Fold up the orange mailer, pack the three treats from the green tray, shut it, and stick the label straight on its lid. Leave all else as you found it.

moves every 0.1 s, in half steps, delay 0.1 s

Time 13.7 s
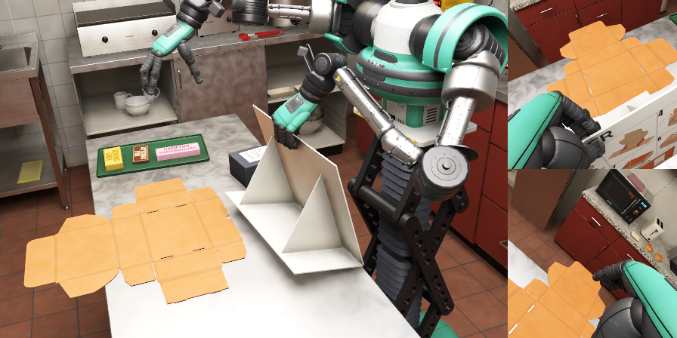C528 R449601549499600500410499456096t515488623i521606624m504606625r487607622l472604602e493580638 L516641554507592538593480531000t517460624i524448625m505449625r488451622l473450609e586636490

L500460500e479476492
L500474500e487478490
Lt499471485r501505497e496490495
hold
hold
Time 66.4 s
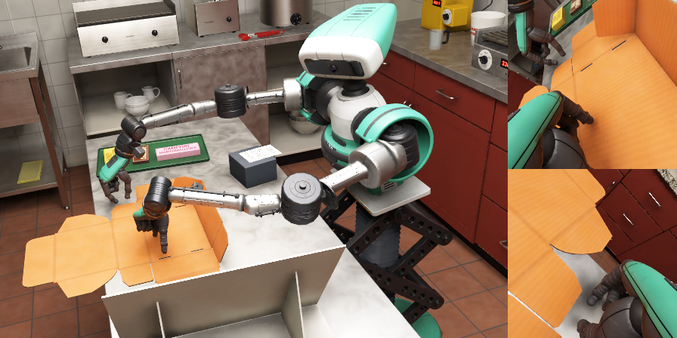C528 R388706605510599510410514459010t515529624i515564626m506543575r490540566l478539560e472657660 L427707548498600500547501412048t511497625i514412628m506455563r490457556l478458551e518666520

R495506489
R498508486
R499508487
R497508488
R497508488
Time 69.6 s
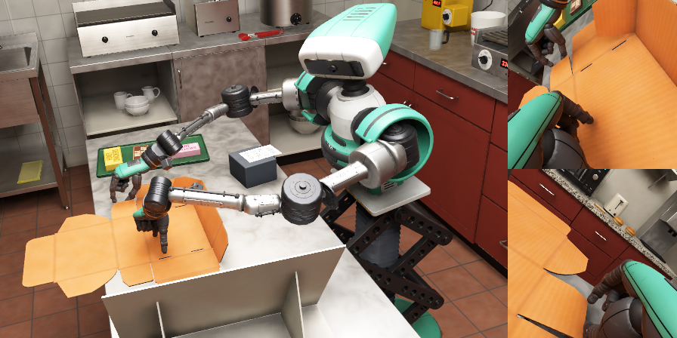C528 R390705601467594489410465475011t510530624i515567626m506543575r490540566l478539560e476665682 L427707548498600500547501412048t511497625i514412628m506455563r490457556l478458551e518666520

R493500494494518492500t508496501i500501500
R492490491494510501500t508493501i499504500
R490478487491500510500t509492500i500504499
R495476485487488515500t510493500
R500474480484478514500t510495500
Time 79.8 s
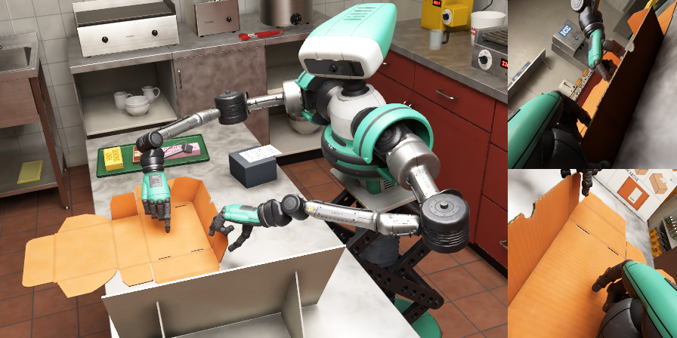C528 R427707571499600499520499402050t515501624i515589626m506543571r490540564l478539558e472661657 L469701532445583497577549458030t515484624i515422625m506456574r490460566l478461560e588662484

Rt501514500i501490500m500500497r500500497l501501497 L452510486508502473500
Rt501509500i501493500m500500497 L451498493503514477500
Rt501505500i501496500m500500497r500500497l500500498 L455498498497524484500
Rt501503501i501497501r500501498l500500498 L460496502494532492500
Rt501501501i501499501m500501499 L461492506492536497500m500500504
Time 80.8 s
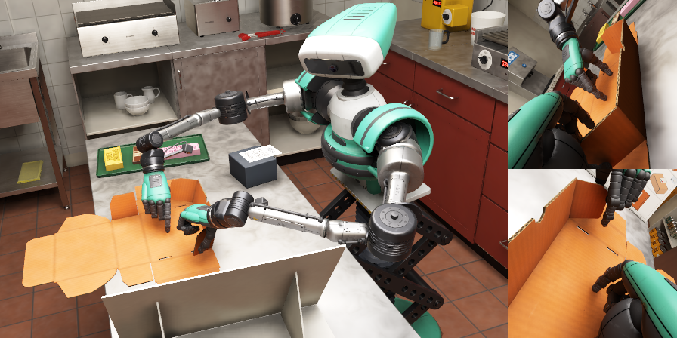C528 R427707571499600499520499402044t514507624i515588626m506544569r490541562l478540556e472661657 L451698535462592511558533425031t516486625i515422625m506457575r490460566l478461560e562668487

Rr500500502 L471492552496530500500
Ri500502500l501499502 L478498560494524496500
Rt501497500m500500501 L488506562489520496500t499497499
Rr500500501 L499512562486516493500
Rm500500501 L510516557483510492500e472484510
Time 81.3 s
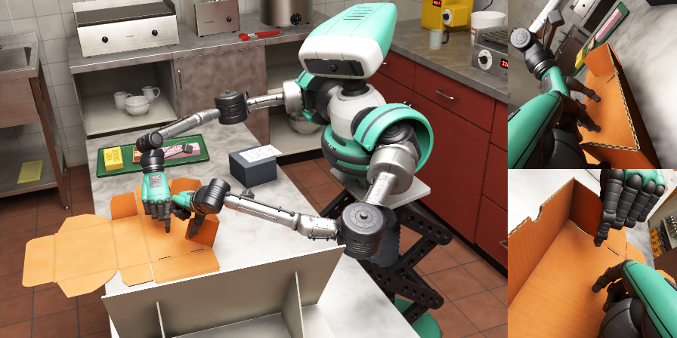C528 R427707571499600499520500402044t514507624i515588626m506544572r490541564l479539558e472661657 L447697549467593514538527412030t514484624i515422625m506456575r490460566l478461560e547671493

L515518548484506494500t501498500
L517520538489506494500
L510514522
L499504503498500501500
L491492484502498514500t502500500
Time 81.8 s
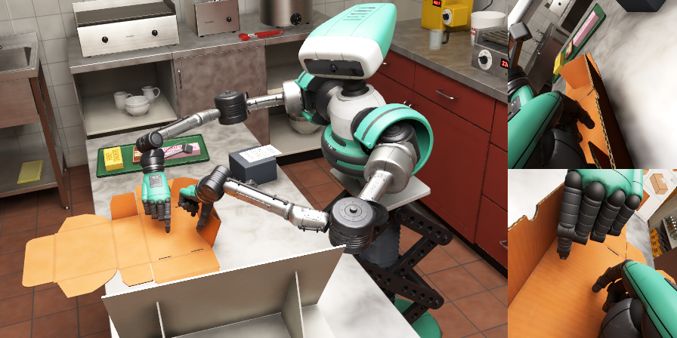C528 R427707571499600499520499402044t514507624i514588625m506544573r490541565l479539558e472661657 L451701559472596506534516407028t514483624i515422625m506456575r490460566l478461560e543668495

L488484473505498526500
L487482460510496528500
L487484451514494522500t501501500
L490484441521492517500
L495484434523490514500
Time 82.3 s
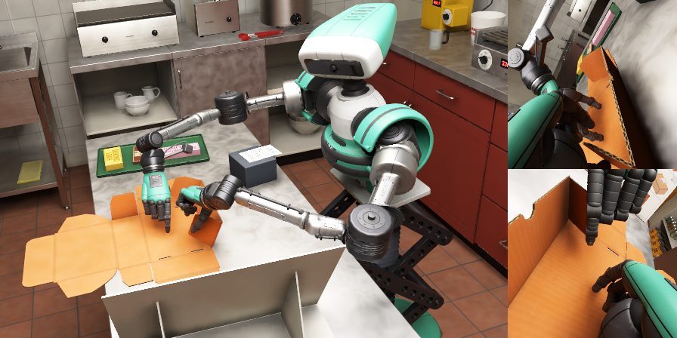C528 R427707571499600499520499402044t514507624i514588625m506544573r490541565l479539558e472661657 L449696550453587512533530411029t515483624i515422625m506456575r490460566l478461560e551671491

L506484434523488512500t500501500
L516480443519486509500
L524468459513488505500e553482481
L526456475507492501500t499500500
L524446490
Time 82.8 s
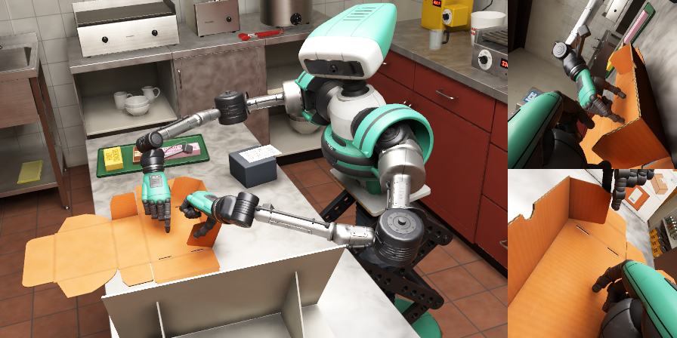C528 R427707571499600499520499402044t514506624i514588625m506544573r490541565l479539558e472661657 L453688537443580520539547421030t516484624i515422625m506456575r490460566l478461560e566671487

L515448495501496497500t499497500i500503500
L493470484504486489500t500491500i500509500
L472496471507476482500t500488500i500512500
L461508465508470479500t500499500i500503500
L460510463508470479500t501491498i501509498m500500498r500500499l500500499
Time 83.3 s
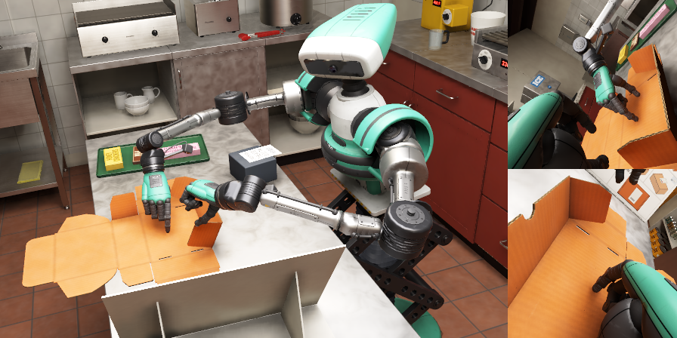C528 R427707571499600499520499402044t514507624i514588625m506544573r490541565l479539558e472661657 L453680532448584516553546429016t515475624i515431625m506456575r490460566l478461560e568666485

L460510463506470480500t500500501i500503500m500500499r499500500l501500500
L460510463506470478500t500498500m500500501r500500501
L461510465507470477500t500499501m500500501r500500501
L462510462508468479500t501491498i501508498m500500499r500500499l500500499e468484507
L462510462506468480500t502481495i503519494m500500497r500500497l500500497e468482507
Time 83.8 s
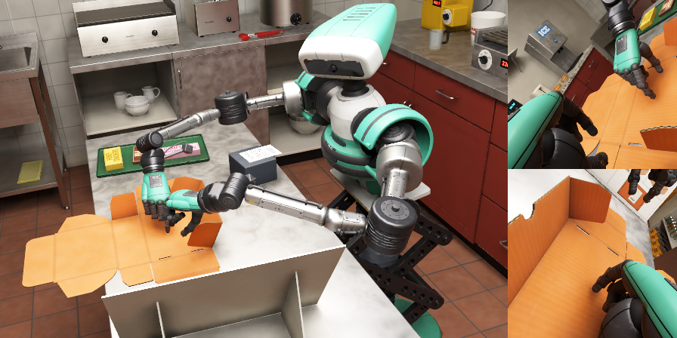C528 R427707571499600499520499402044t514507624i514588625m506544573r490541565l479539558e472661657 L445682522462592510578537450012t515473624i515435625m506457574r490460566l479461560e561664486

L460510463506470480500t500498500i500503500m499500500r500499500l499500500
L461514465506470478500t499506502i499493502m500500502r500500501l500500501
L460516469503470477500i498488503m500500502
R498538505 L462520473498472477500
L461526476497472477500
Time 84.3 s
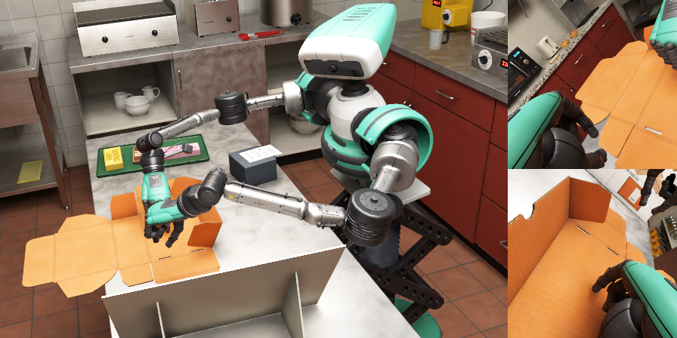C528 R427707571499600499520499402044t514506624i514588625m506544573r490541565l479539558e472661657 L436685513479598506594522475009t515470624i516437625m506456574r490460566l479461559e550660489

L461526476494470476500
L461526476494470476500
L462526477494472476500
L462530477494472476500
L462530477494472476500
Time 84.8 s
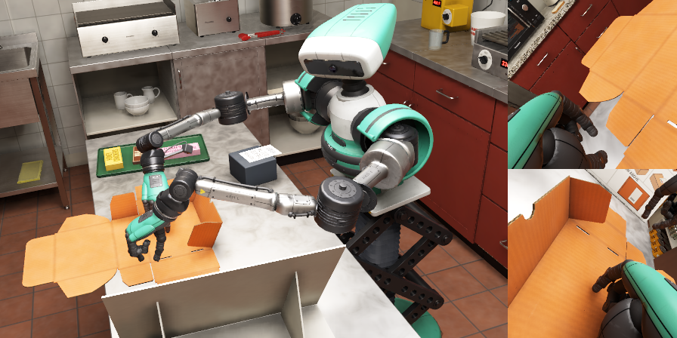C528 R427707571499600499520499402044t514506624i514588625m506544573r490541565l479539558e472661657 L428691506500600499600500501010t515471625i515435625m506456574r490460566l479461559e536657498

L465532480495472478500
L472536486497480484500
L480542489498490490500
L488548492498496496500
L492548497
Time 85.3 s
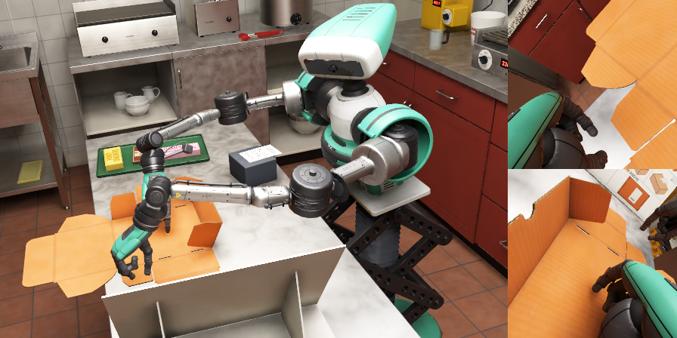C528 R427707571499600499520499402044t514506624i514588625m506544573r490541565l479539558e472661657 L422699502515599498597486519010t515471625i515435625m506456574r490460566l479461559e522655511

L495532498
L496514500
hold
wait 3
L495506498
L492508497
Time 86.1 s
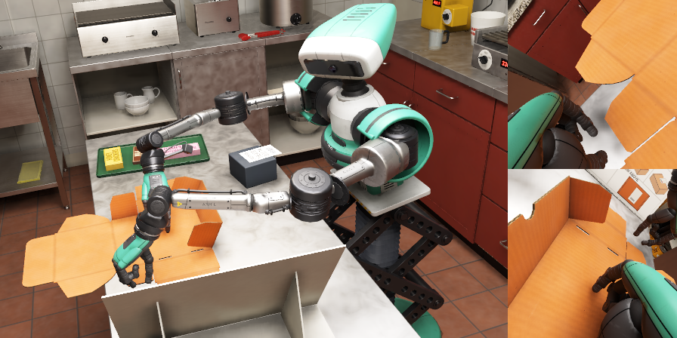C528 R427707571499600499520499402045t514506624i514588625m506544573r490541565l479539558e472661657 L422704502514599498597486519010t515471625i515435625m506456574r490460566l479461559e522658511

L490508498
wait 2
L496504500
hold
L496508500
L495512498
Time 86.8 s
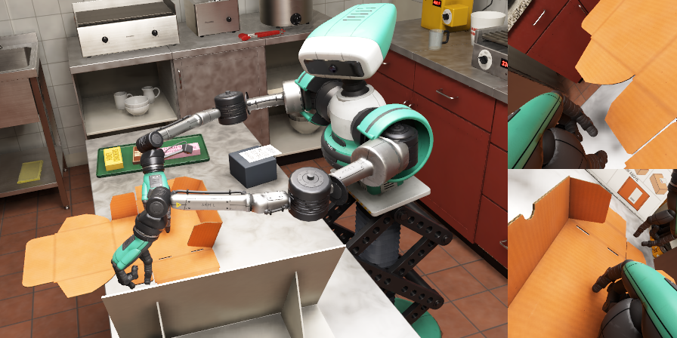C528 R427707571499600499520499402045t514506624i514588625m506544573r490541565l479539558e472661657 L422705502514599498597487519010t515471625i515435625m506456574r490460566l479461559e522658512

L495514498
L496514500
L496514500
L495514498
L497516497
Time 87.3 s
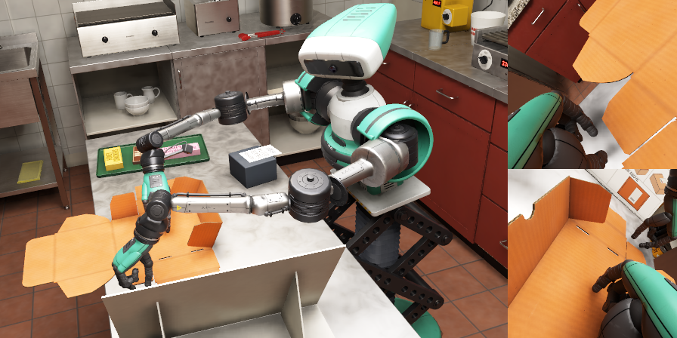C528 R427707571499600499520499402044t514506624i514588625m506544573r490541565l479539558e472661657 L421707502514599498597487519010t515471625i515436625m506456574r490460566l479461559e522659512

L497504499
hold
L495504498
hold
hold
